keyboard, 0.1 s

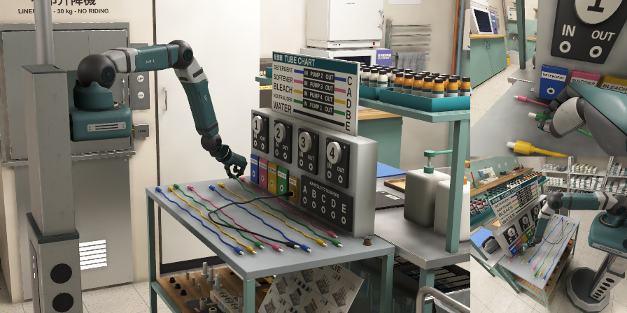R -5 655 2549, -12 84 53, 97 0 23, 3, tips 16 34 124, 16 60 125, 7 45 62. Camera 707, 0 22 98, 100 0 0

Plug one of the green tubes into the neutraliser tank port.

> a2 r19 x3 thumb 1 1 0 index 0 -1 -1
